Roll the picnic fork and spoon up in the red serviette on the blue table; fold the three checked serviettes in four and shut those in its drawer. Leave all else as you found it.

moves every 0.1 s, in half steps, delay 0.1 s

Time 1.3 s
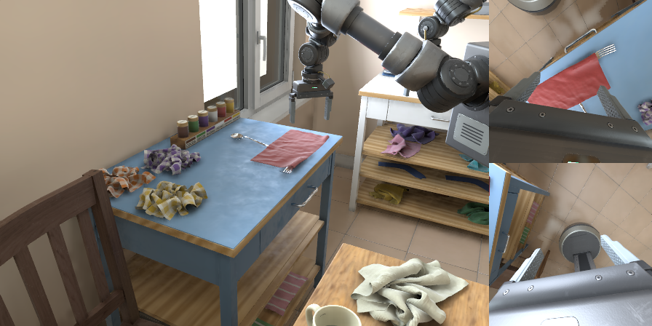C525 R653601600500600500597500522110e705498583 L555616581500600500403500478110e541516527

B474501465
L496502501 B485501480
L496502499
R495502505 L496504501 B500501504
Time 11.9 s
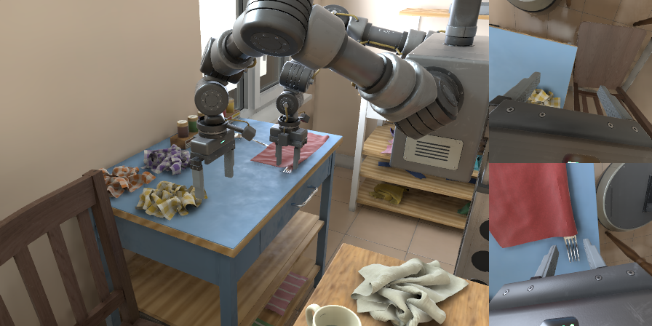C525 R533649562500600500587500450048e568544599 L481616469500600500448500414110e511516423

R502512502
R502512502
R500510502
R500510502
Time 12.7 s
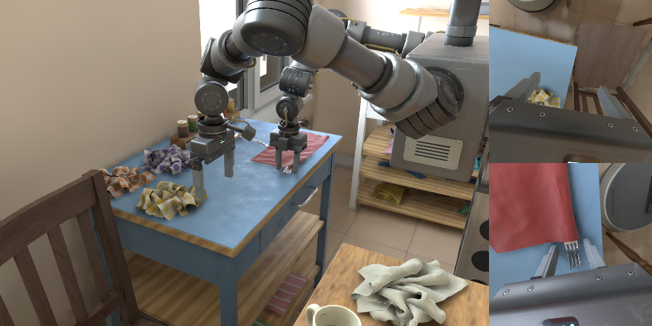C525 R533653563500600500587500450048e568547600 L481616469500600500448500414110e511516423

R502502500
R500502500
R500504500
R500504500
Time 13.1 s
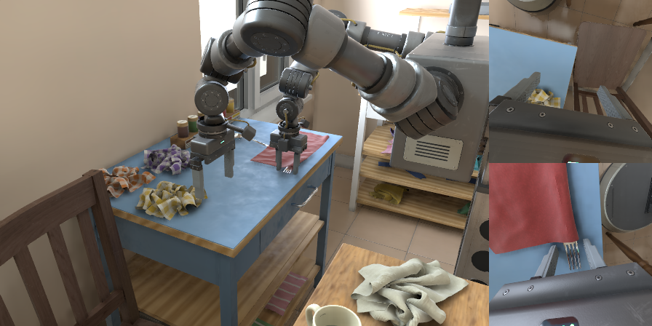C525 R533654562500600500587500450048e568548599 L481616469500600500448500414110e511516423

R500504500
R500500500
hold
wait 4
R500500500500500500493
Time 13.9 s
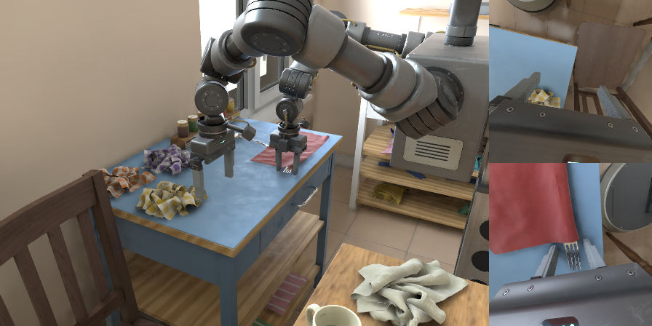C525 R533654562500600500587500450048e568548599 L481616469500600500448500414110e511516423

R500498500500502498500
R500498500500502498493
R500500500500500500493
hold
R502500502500500500493
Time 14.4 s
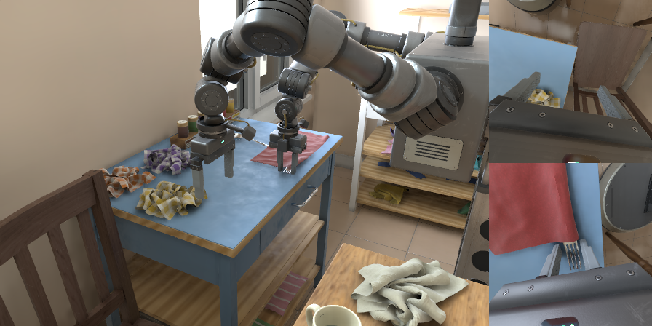C525 R533654562500600500586500450036e568548599 L481616469500600500448500414110e511516423

hold
R500498500500500500493
hold
R500500500500500500493
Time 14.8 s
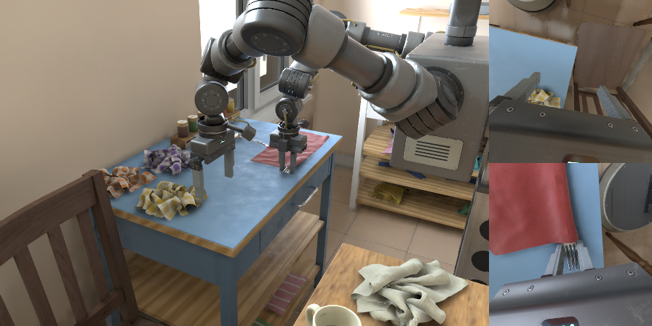C525 R534654562501600500586500450025e568548599 L481616469500600500448500414110e511516423

hold
R500500500500500500493
hold
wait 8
R497498494
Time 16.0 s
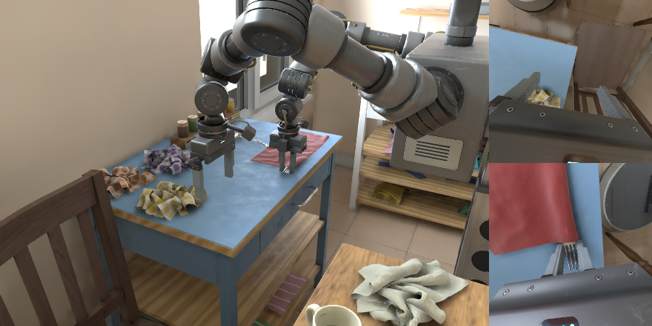C525 R533654562500600500586500450024e568548599 L481616469500600500448500414110e511516423

R494498489500500502500
R494498485
R492498485
R489498481
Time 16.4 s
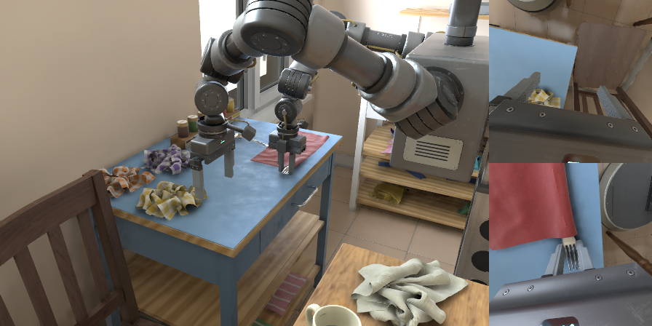C525 R532653560500600500586500450024e567548598 L481616469500600500448500414110e511516423

R488498478
R486498474
R486498474
R486500474
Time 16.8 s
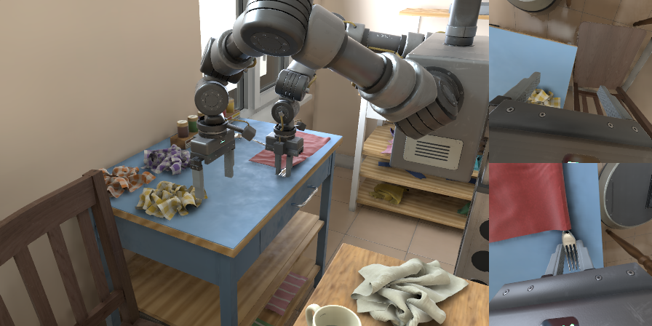C525 R529653555500600500586500450024e565549593 L481616469500600500448500414110e511516423

R486500474
R484498474
R484498474e493514479
R486500474e493520483
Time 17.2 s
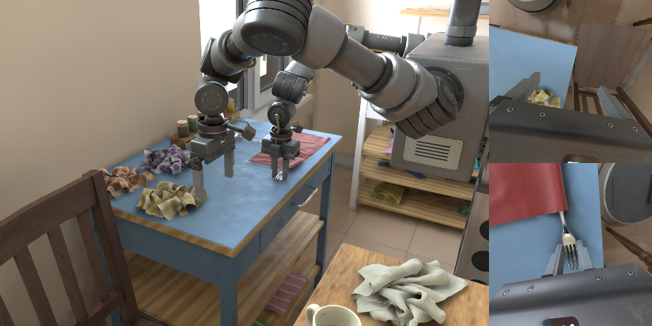C525 R526653549500600500586500450024e563550587 L481616469500600500448500414110e511516423

R486500476e492518477
R486498476e494508475
R486500474
R486500474
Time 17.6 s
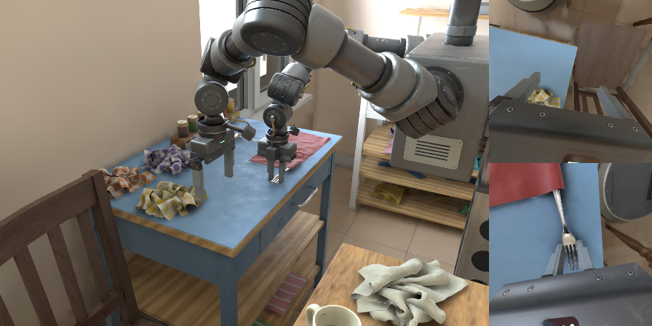C525 R523653544500600500586500450024e562553582 L481616469500600500448500414110e511516423

R486498476
R492500485
hold
hold
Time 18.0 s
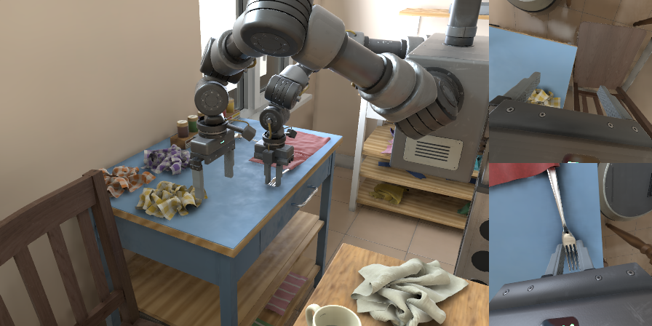C525 R520653540500600500586500450024e561554577 L481616469500600500448500414110e511516423

hold
R497498494500506500500
R494498489500514500500
R494500485500516500500
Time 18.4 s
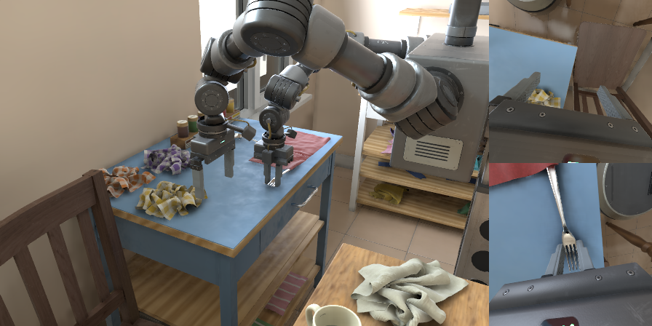C525 R520653539500600500586500448024e561554576 L481616469500600500448500414110e511516423

R492500487500516500500
R495498495500520500500
R498498500500524500500
R498498502500526500500
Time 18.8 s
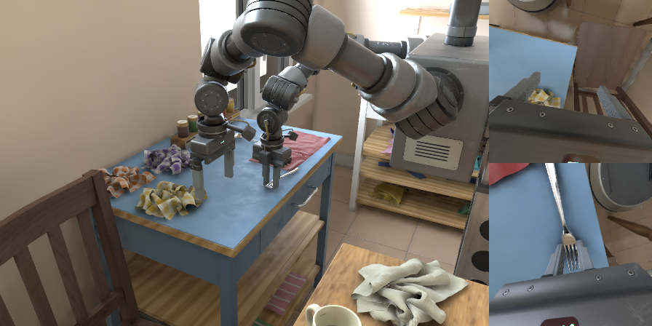C525 R519653537500600500578500437024e560556574 L481616469500600500448500414110e511516423

R498500502500526500500
R500500502500526500500
R500498502500526500500
R498498502500526500500
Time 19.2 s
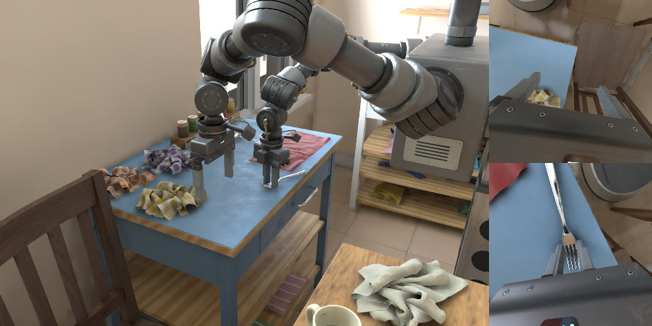C525 R518653537500600500562500422024e560558574 L481616469500600500448500414110e511516423

R499498504500526500500
R501498504500526500500
R501498504500526500500
R500494512500528500500
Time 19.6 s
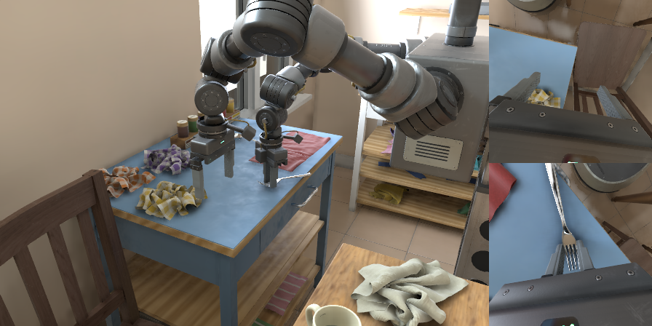C525 R518652538500600500546500411024e560559576 L481616469500600500448500414110e511516423

R498486525500532500500
R498482529500534500500
R499484531500534500500
R498484529500534500500
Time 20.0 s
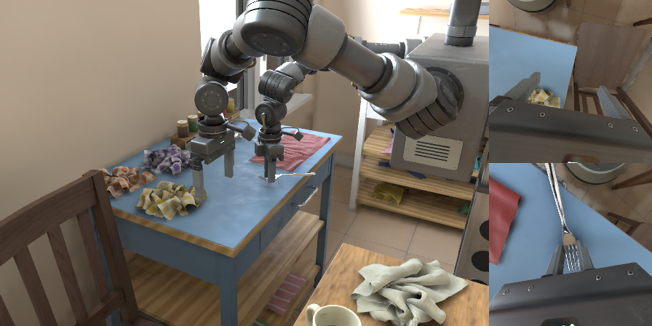C525 R518650543500600500523500403024e561559580 L481616469500600500448500414110e511516423

R498484529500536500500
R498484529500536500500e505486521
R499486533500534500500e507476521
R500490542500526500500
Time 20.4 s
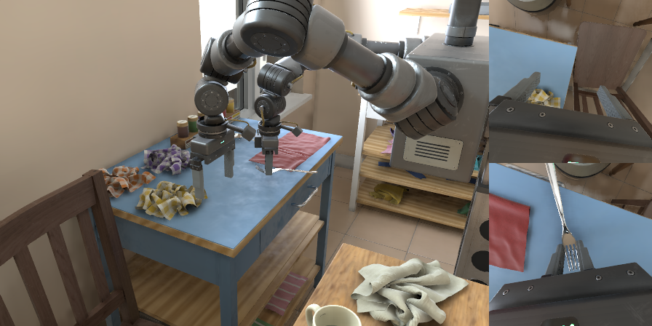C525 R517647549500600500497500400024e562557585 L481616469500600500448500414110e511516423

R500494555500520500500
R501498559500518500500
R501502561500516498500
R501500561500516500500
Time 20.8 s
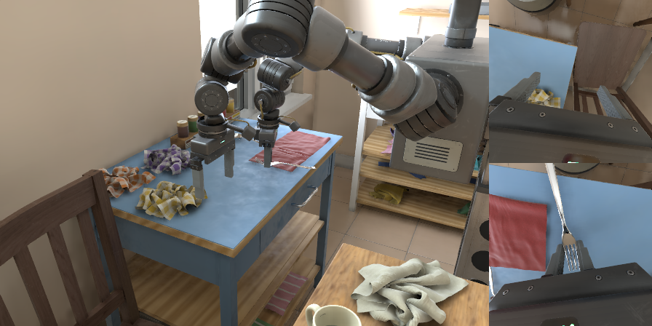C525 R517646561500600500481500402024e564555592 L481616469500600500448500414110e512517423

R501500561500518500500
R503500560500518500500
R501500561500516500500
R501500559500516500500
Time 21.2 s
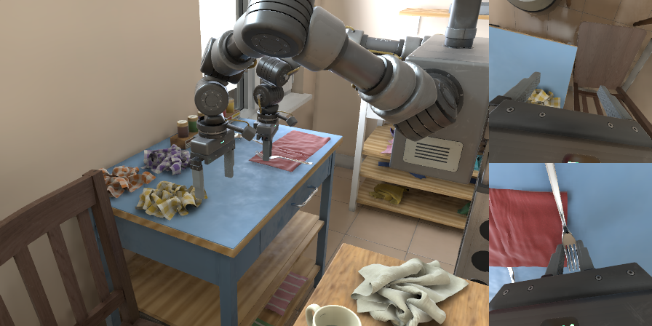C525 R518646574500600500469500405024e567556601 L481616469500600500448500414110e512517423

R501500559500518500500
R501498559500518500500
R501498561500516500500
R501500561500516500500
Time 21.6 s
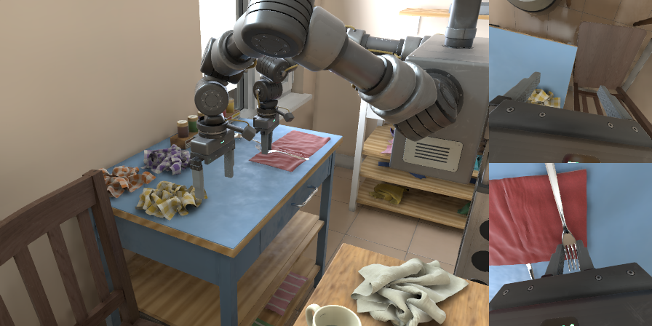C525 R518646585500600500458499409024e571556608 L481616469500600500448500414110e512517423

R501500557502516500500
R502500536502510500500
R502500510500504500500
hold
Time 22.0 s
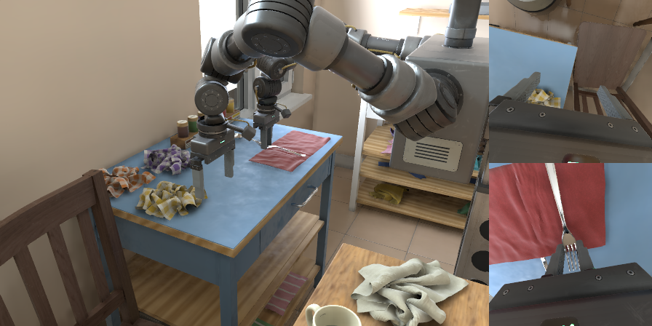C525 R518646596500600500449500414024e573557613 L481616469500600500448500414110e512517423

R500498498
hold
hold
R496510503500502500500
R492520503
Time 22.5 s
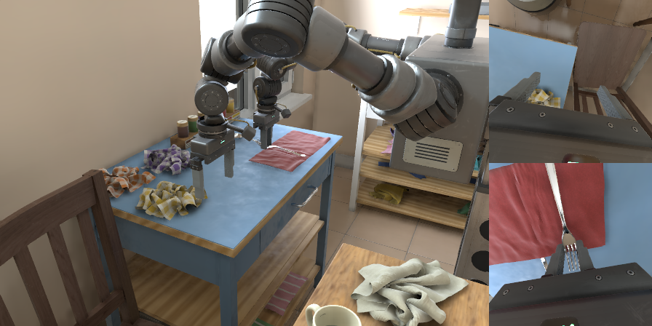C525 R518646596500600500448500414024e573557613 L481616469500600500448500414110e512517423

R492526503500504500500
R492524501500504500500
R496516501
R498508500
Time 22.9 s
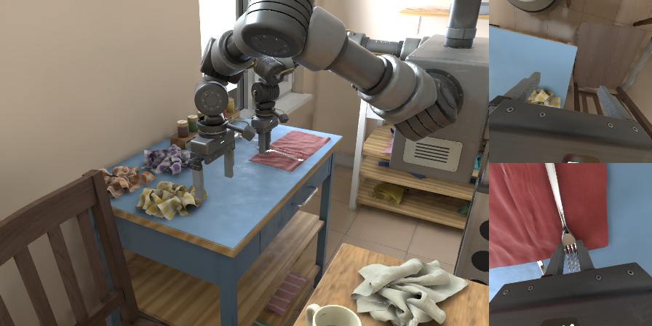C525 R516651596500600500446500416024e572560611 L481616469500600500448500414110e512517423

R500506500
R500506500500500500514
hold
hold
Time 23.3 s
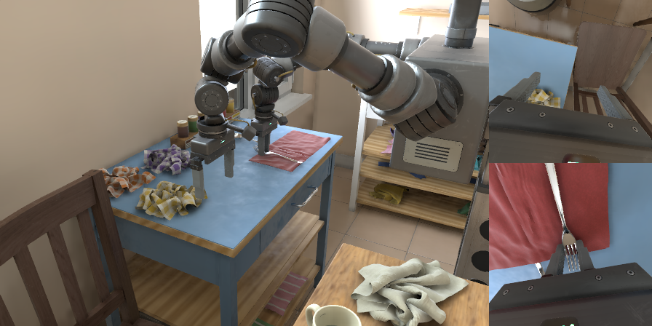C525 R516652596500600500446500416024e572562611 L481616469500600500448500414110e512517423

hold
hold
hold
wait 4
R502480500
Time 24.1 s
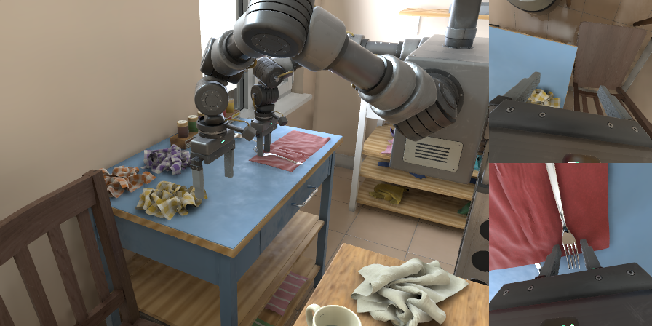C525 R516653596500600500446500416038e571562611 L481616469500600500448500414110e512517423

R502462500500502500500
R500452500e504458501
R499456506e501454494
R491472536500498498500e502476498
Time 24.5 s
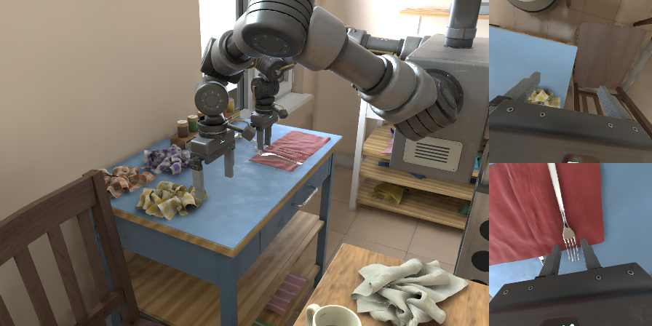C525 R516645597500600500445500416038e572557611 L481616469500600500448500414110e512517423

R484490567500496500500e500500500
R479500584500496500500e495510493
R477500587500496500500
R479500584500496500500
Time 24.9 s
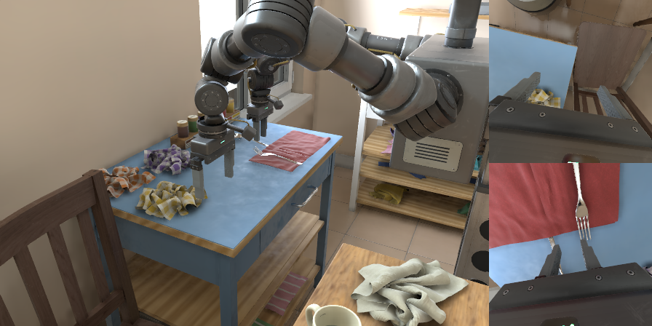C525 R512643611500600500447500415038e572554610 L481616469500600500448500414110e512517423

R482500578500496500500
R487500549
R493500517
hold
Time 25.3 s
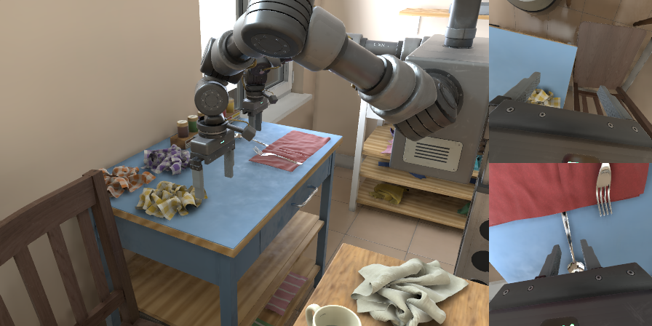C525 R509643624501600499449499414038e568560604 L481616469500600500448500414110e512517423

hold
hold
hold
R498512502505500505492
R495524507507500509500
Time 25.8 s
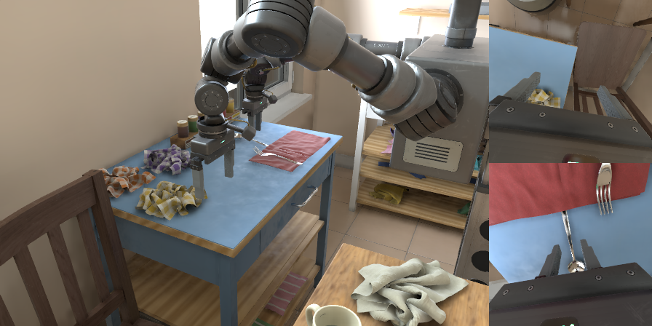C525 R509643624500600499449500414038e568560603 L481616469500600500448500414110e512517423

R495530509506500511500
R493530509506502511500
R493528507506502513500
R493526505506500511500
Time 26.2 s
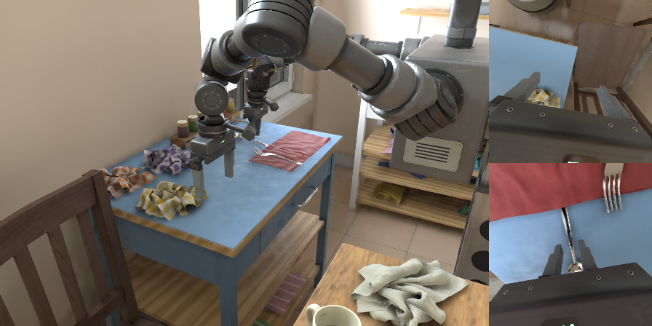C525 R508648625494600504449500414030e571562610 L481616469500600500448500414110e512517423

R497516505505500507500
hold
R500500500
R500498500500500500493
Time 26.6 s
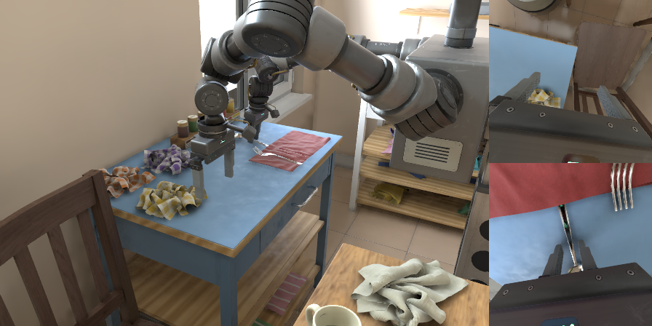C525 R507652626488599508449500414030e574563614 L481616469500600500448500414110e512517423

hold
hold
R500500500498500500493
hold
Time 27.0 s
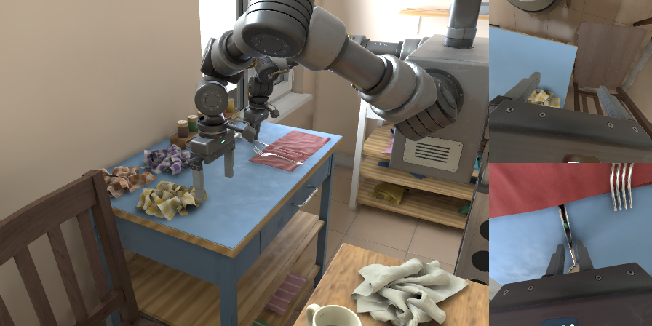C525 R507652626488599508449501414023e574563614 L481616469500600500448500414110e512517423

R500500500500500500497
hold
R502500500500500500495
hold
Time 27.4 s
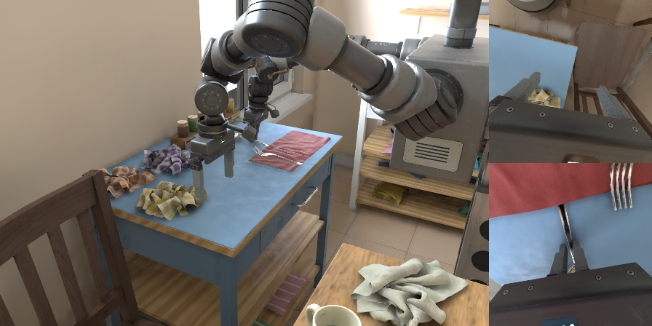C525 R507652626487599508449500414013e574563614 L481616469500600500448500414110e512517423

hold
R500500500
R500500500500500500497
hold
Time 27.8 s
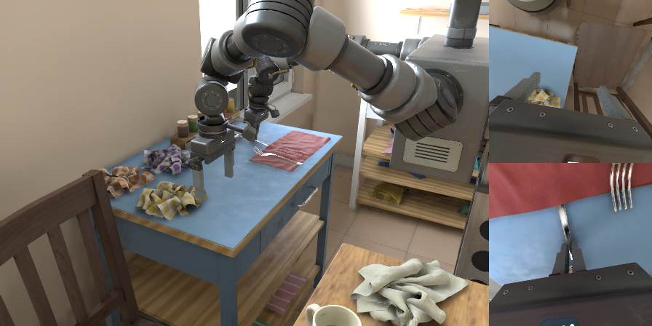C525 R507652626487599507449500414008e574563615 L481616469500600500448500414110e512517423

hold
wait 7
R494498503
R489496506
R489496506
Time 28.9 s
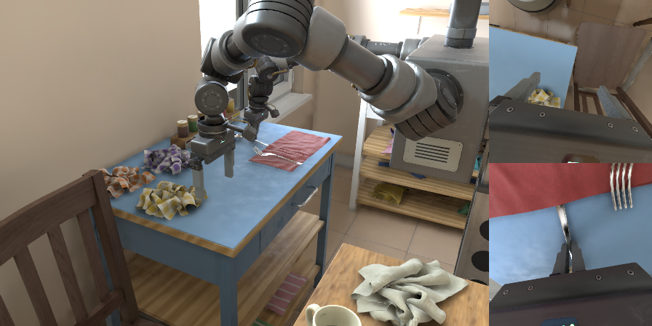C525 R506652627487599507449500414007e573563614 L481616469500600500448500414110e512517423

R489494506500500498500
R487494508
R487492506
R492484499
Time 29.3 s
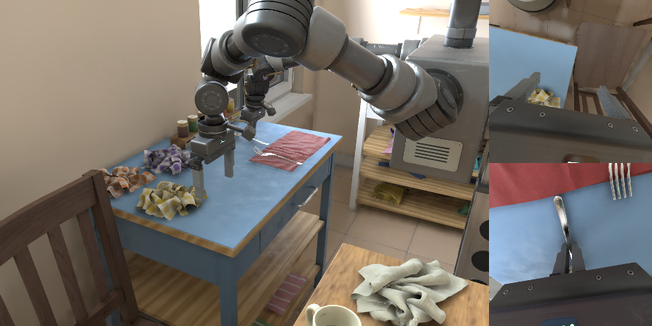C525 R504651628488599507449500414007e570565608 L481616469500600500448500414110e512517423

R497476494
R499472492
R499472492
R498474490
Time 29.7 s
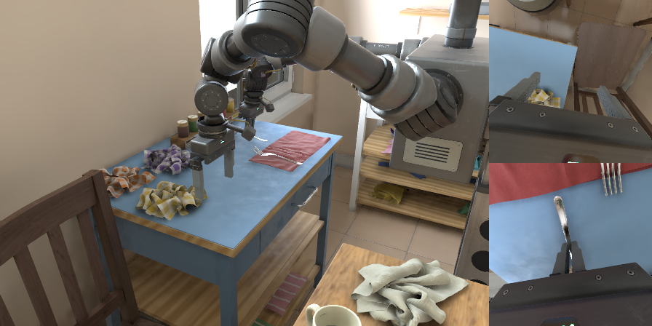C525 R502647627488599507448500414007e570563607 L481616469500600500448500414110e512517423

R502476490
R516486475500502500500
R528496457
R535500450
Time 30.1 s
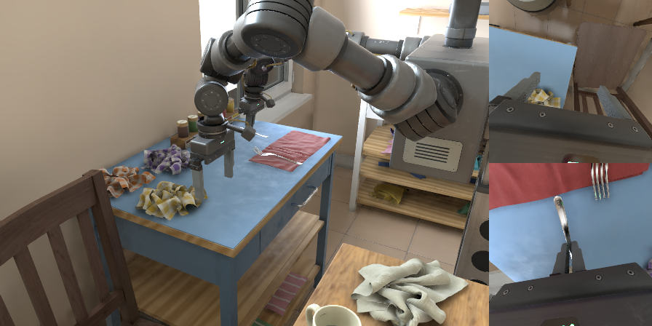C525 R504642624489599507448500415007e571558610 L481616469500600500448500414110e512517423

R537500450
R537500450498502500500
R539502449
R539502449
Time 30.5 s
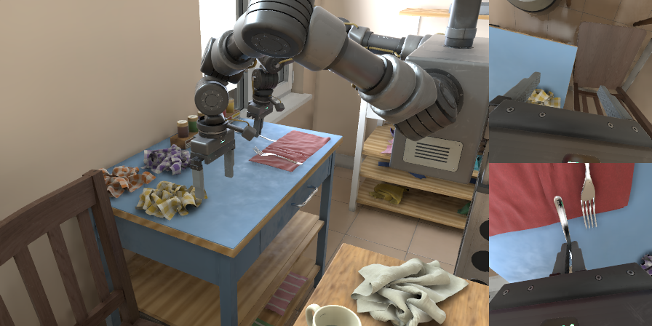C525 R510642614488599508448500415007e577555618 L481616469500600500448500414110e512517423

R537502450500502500500
R537502450
R537502450
R537502450498502500500e502484500
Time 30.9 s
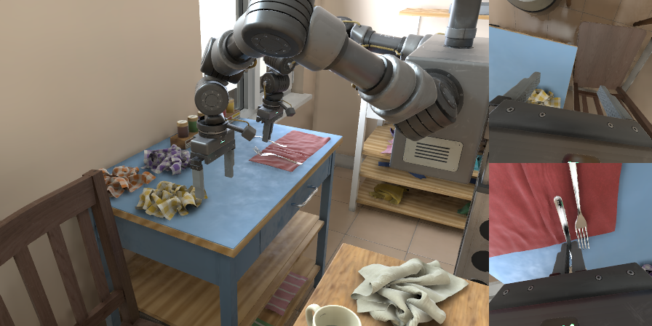C525 R519643602488599508446500416007e579554622 L481616469500600500448500414110e512517423

R537502450e499478494
R537500450
R535502452500502498500
R522500472
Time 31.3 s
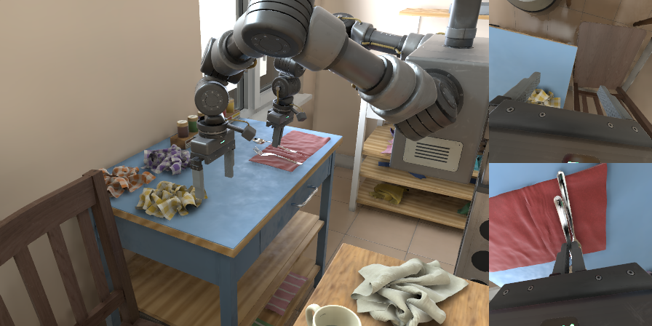C525 R527643591487599507445499416007e579551621 L481616469500600500448500414110e512517423

R509500491
hold
hold
R500510500
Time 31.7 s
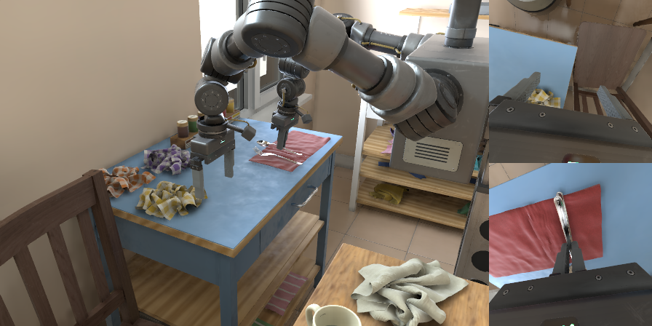C525 R530643588488599507445500417007e579551620 L481616469500600500448500414110e512517423

R500518500
R500522502498498500500
R500522502
R502516502
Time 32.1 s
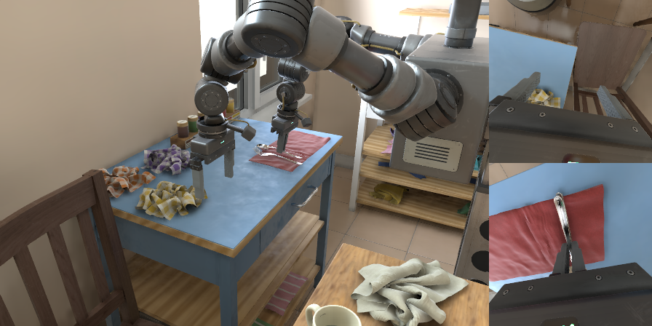C525 R530647588488599506445499416007e579554621 L481616469500600500448500414110e512517423

R500508500
R500504500
R500504500
R502504500
